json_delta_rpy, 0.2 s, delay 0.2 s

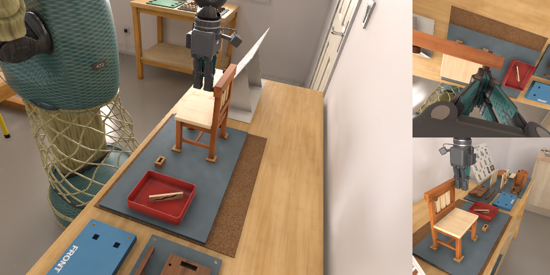R 703 -4 270, 0 1 -100, 32 -95 -1, 0. Camera 1107 -549 612, -45 65 -61, 78 62 8

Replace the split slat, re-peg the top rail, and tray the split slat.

{"arm": {"position": {"x": -13.6, "y": -2.9, "z": 0.6}}}
